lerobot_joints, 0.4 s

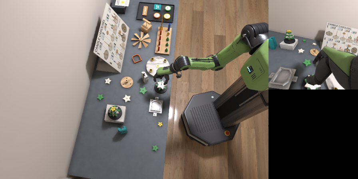R joints 6 7 117 -82 43, 521 -188 940, 19 30 -94, 83 -56 -1, 32, tips 15 14 124, 15 79 126, 6 43 70, -10 41 62. Torso joints 778. Base. Camera 761 309 2164, -5 -37 -93, -97 23 -4
{"j1.pos": 6.1, "j2.pos": 7.0, "j3.pos": 116.8, "j4.pos": -82.0, "j5.pos": 42.9, "grip.pos": 33, "thumb_x.pos": 15.0, "thumb_y.pos": 14.3, "thumb_z.pos": 124.3, "index_x.pos": 14.7, "index_y.pos": 79.0, "index_z.pos": 125.5, "middle_x.pos": 6.5, "middle_y.pos": 42.8, "middle_z.pos": 69.8, "ring_x.pos": -9.9, "ring_y.pos": 40.6, "ring_z.pos": 62.0, "t1.pos": 778.3, "forward.pos": 0.0, "left.pos": 0.0, "turn_left.pos": 0.0}

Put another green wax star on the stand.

{"j1.pos": 19.1, "j2.pos": 3.6, "j3.pos": 93.8, "j4.pos": -75.0, "j5.pos": 23.5, "grip.pos": 33, "thumb_x.pos": 15.1, "thumb_y.pos": 14.3, "thumb_z.pos": 124.3, "index_x.pos": 14.8, "index_y.pos": 79.4, "index_z.pos": 125.5, "middle_x.pos": 6.5, "middle_y.pos": 43.9, "middle_z.pos": 73.8, "ring_x.pos": -9.9, "ring_y.pos": 40.6, "ring_z.pos": 66.0, "t1.pos": 778.3, "forward.pos": 0.0, "left.pos": 0.0, "turn_left.pos": 0.0}
